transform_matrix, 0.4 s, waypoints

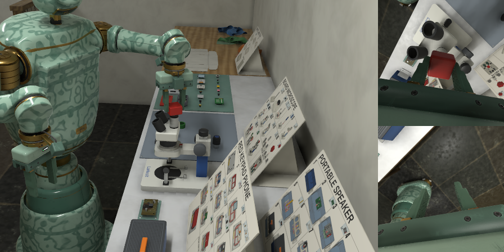R 436 -464 238, 0 0 -100, 0 -100 0, 53. L 524 38 274, 1 0 -100, 65 76 0, 43. Base. Camera 1117 -1066 826, -39 81 -44, 89 45 3
right matrix: 1.000 -0.001 0.003 0.436 -0.001 -1.000 0.001 -0.464 0.003 -0.001 -1.000 0.238; gripper: 0.053
left matrix: -0.756 0.654 0.007 0.524 0.654 0.756 -0.002 0.038 -0.007 0.004 -1.000 0.274; gripper: 0.043
base: 0.000 0.000 0.000

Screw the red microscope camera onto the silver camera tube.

right matrix: 1.000 -0.001 0.002 0.436 -0.001 -1.000 0.001 -0.464 0.002 -0.001 -1.000 0.238
left matrix: -0.375 0.927 0.007 0.524 0.927 0.375 0.004 0.038 0.001 0.008 -1.000 0.273; gripper: 0.065
